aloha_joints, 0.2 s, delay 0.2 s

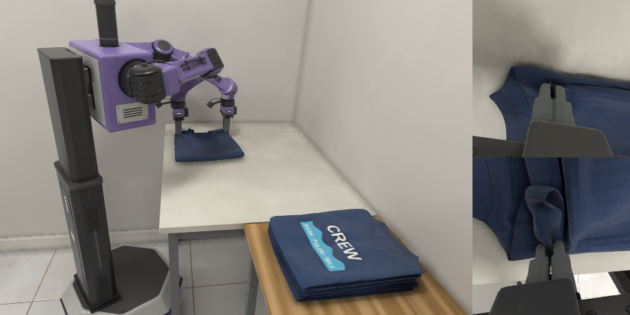R joints 99 -12 59 83 -56 -70 133, 380 131 40, 0 0 -100, -42 -91 0, 7. L joints 95 2 51 55 -41 -74 39, 598 44 41, 0 0 -100, -43 -90 0, 4. Torso joints 769. Base. Camera -358 -1182 638, 58 69 -44, 78 -62 6
[1.654, 0.040, 0.894, 0.955, -0.709, -1.288, 0.680, 0.04, 1.727, -0.217, 1.035, 1.448, -0.980, -1.218, 2.323, 0.08, 0.769, 0.000, 0.000, 0.000]

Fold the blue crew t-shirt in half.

[1.656, 0.052, 0.894, 0.952, -0.705, -1.293, 0.666, 0.28, 1.720, -0.237, 1.039, 1.413, -0.966, -1.230, 2.313, 0.30, 0.769, 0.000, 0.000, 0.000]
